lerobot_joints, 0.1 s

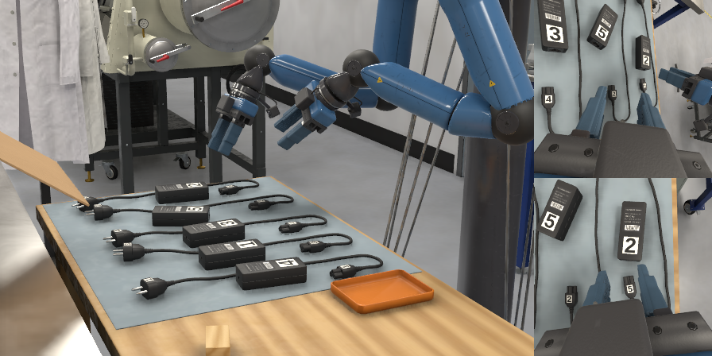R joints -8 -3 114 12 -83 -24, 496 -110 972, 42 27 -87, 55 -84 0, 40. L joints -34 -35 143 -9 -61 54, 347 74 1046, 68 -30 -67, 13 -85 51, 44. Torso joints 788. Base. Camera 364 1771 1445, 1 -96 -28, -100 -1 0
{"right_j1.pos": -7.9, "right_j2.pos": -3.3, "right_j3.pos": 114.2, "right_j4.pos": 12.4, "right_j5.pos": -83.4, "right_j6.pos": -23.6, "right_grip.pos": 42, "left_j1.pos": -33.5, "left_j2.pos": -34.7, "left_j3.pos": 142.8, "left_j4.pos": -8.7, "left_j5.pos": -60.6, "left_j6.pos": 54.4, "left_grip.pos": 47, "t1.pos": 787.7, "forward.pos": 0.0, "left.pos": 0.0, "turn_left.pos": 0.0}

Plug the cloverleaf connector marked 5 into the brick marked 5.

{"right_j1.pos": -7.9, "right_j2.pos": -3.1, "right_j3.pos": 114.8, "right_j4.pos": 12.4, "right_j5.pos": -84.3, "right_j6.pos": -23.4, "right_grip.pos": 42, "left_j1.pos": -33.5, "left_j2.pos": -34.4, "left_j3.pos": 143.5, "left_j4.pos": -8.6, "left_j5.pos": -61.7, "left_j6.pos": 54.2, "left_grip.pos": 47, "t1.pos": 763.6, "forward.pos": -0.1, "left.pos": -0.1, "turn_left.pos": 0.0}
